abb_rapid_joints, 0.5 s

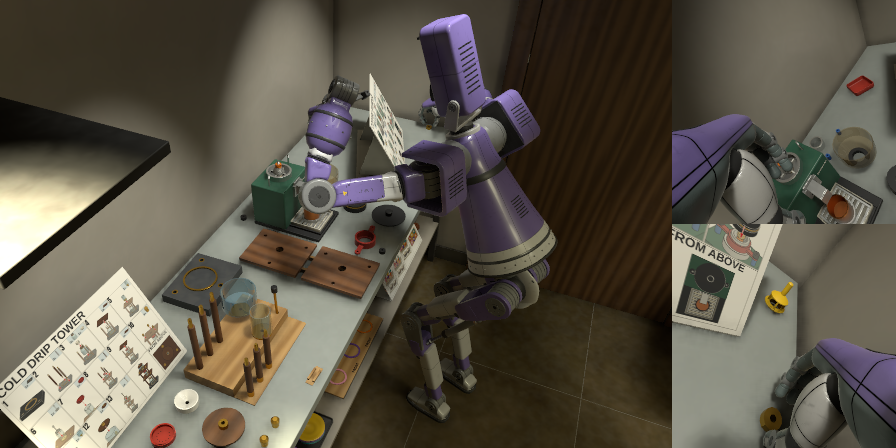R joints 73 58 -30 51 75 -53 -31, 581 -563 33, 1 -9 -100, 100 9 0, 36, tips 15 21 124, 23 72 125, 7 73 125, -10 40 66. L joints 108 59 -24 125 85 -115 44, 418 250 384, 0 0 -100, -99 15 0, 43, tips 15 -18 124, 24 -75 126, 6 -76 125, -10 -40 66. Torso joints 366. Base. Camera -661 1356 1313, 53 -57 -64, -73 -69 1
T_ROB_R: MoveAbsJ [73.0,58.1,-29.7,50.8,75.1,-52.6,-31.0], vmax, fine, tool0;
T_ROB_R: g_MoveTo 36.2;
T_ROB_R: Set_thumb [15.1,21.4,124.3];
T_ROB_R: Set_index [23.3,72.3,124.9];
T_ROB_R: Set_middle [6.6,72.8,125.0];
T_ROB_R: Set_ring [-9.9,40.1,66.2];
T_ROB_L: MoveAbsJ [108.2,59.1,-23.9,124.7,84.8,-115.4,44.2], vmax, fine, tool0;
T_ROB_L: g_MoveTo 42.7;
T_ROB_L: Set_thumb [14.6,-17.7,124.0];
T_ROB_L: Set_index [23.6,-75.1,125.6];
T_ROB_L: Set_middle [6.1,-75.6,125.1];
T_ROB_L: Set_ring [-9.9,-40.2,66.2];
Set_torso [366.0];
Set_base [0.0,0.0,0.0];

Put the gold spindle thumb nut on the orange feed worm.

T_ROB_R: MoveAbsJ [72.7,56.2,-29.5,47.4,75.3,-50.7,-33.7], vmax, fine, tool0;
T_ROB_R: g_MoveTo 21.0;
T_ROB_R: Set_thumb [15.3,30.0,124.3];
T_ROB_R: Set_index [23.3,67.1,124.9];
T_ROB_R: Set_middle [6.6,64.2,125.0];
T_ROB_R: Set_ring [-9.9,40.1,66.3];
T_ROB_L: g_MoveTo 42.1;
T_ROB_L: Set_thumb [14.7,-18.6,124.0];
T_ROB_L: Set_index [23.6,-74.5,125.6];
T_ROB_L: Set_ring [-9.9,-40.2,66.3];
Set_base [0.0,-0.1,0.0];
